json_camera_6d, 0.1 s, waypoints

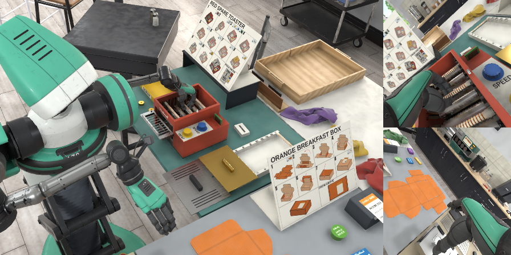R -101 239 1134, -4 73 68, 82 42 -40, 96, tips 15 -12 123, 21 106 124, 4 106 125, -13 107 122, -28 104 102. L -21 -94 1840, -5 73 68, -84 33 -42, 8, tips 15 -35 124, 24 -58 126, 6 -58 126, -10 -40 66, -22 -39 59. Base. Camera 1320, 4 -73 -68
{"right": {"position": [-0.101, 0.239, 1.134], "rotation": [0.572, -0.540, 0.618, 0.819, 0.416, -0.395], "gripper": 0.096, "thumb": [0.015, -0.012, 0.123], "index": [0.021, 0.106, 0.124], "middle": [0.004, 0.106, 0.125], "ring": [-0.013, 0.107, 0.122], "little": [-0.028, 0.104, 0.102]}, "left": {"position": [-0.021, -0.094, 1.840], "rotation": [0.536, 0.591, -0.602, -0.843, 0.332, -0.424], "gripper": 0.008, "thumb": [0.015, -0.035, 0.124], "index": [0.024, -0.058, 0.126], "middle": [0.006, -0.058, 0.126], "ring": [-0.010, -0.040, 0.066], "little": [-0.022, -0.039, 0.059]}, "base": [0.000, 0.000, 0.000]}

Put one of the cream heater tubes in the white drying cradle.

{"right": {"position": [-0.101, 0.239, 1.134], "rotation": [0.577, -0.538, 0.615, 0.816, 0.419, -0.399], "gripper": 0.096, "thumb": [0.015, -0.012, 0.123], "index": [0.021, 0.106, 0.124], "middle": [0.004, 0.106, 0.125], "ring": [-0.013, 0.107, 0.122], "little": [-0.028, 0.104, 0.102]}, "left": {"position": [-0.022, -0.094, 1.839], "rotation": [0.536, 0.592, -0.602, -0.843, 0.334, -0.422], "gripper": 0.000, "thumb": [0.016, -0.040, 0.123], "index": [0.023, -0.052, 0.124], "middle": [0.006, -0.054, 0.124], "ring": [-0.010, -0.040, 0.066], "little": [-0.021, -0.039, 0.058]}, "base": [0.000, 0.000, 0.000]}
